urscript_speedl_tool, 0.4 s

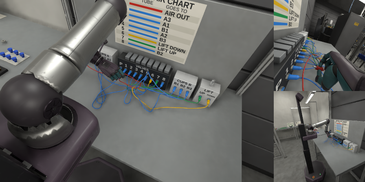R -45 620 626, 49 87 6, 67 -33 -66, 1, tips 16 35 106, 19 56 108, 6 45 62, -10 43 56, -22 42 50. Base. Camera 1584, 5 76 65, 100 -7 0

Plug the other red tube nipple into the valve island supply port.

speedl(in_tool([0.036, -0.107, 0.031, 0.13, 0.21, -0.54]), a=5)
rq_move(255)
set_thumb([0.001, 0.007, -0.004])
set_index([0.001, -0.005, -0.006])
set_middle([0.000, 0.000, 0.000])
set_ring([0.000, 0.000, 0.000])
set_little([0.000, 0.000, 0.000])
set_base([0.000, 0.000, 0.000])
